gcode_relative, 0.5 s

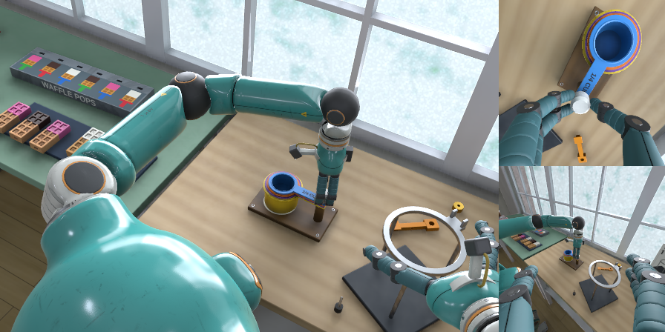R 293 -226 409, 57 73 -37, 81 -57 11, 126, tips 0 -75 146, 12 74 147, -12 74 147. L 505 80 101, 0 -1 -100, 74 67 0, 20, tips 0 19 144, 12 -18 146, -12 -19 146. Base. Camera -198 -360 988, 51 48 -71, 72 -69 5

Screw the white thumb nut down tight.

T2 G91 G1 X0.3 Y-2.4 Z-0.7 A0.6 B-0.4 C-62.6 S5.5
T2 M100 (thumb) 0.0 -1.1 -1.0
T2 M100 (index) 0.0 0.3 -1.0
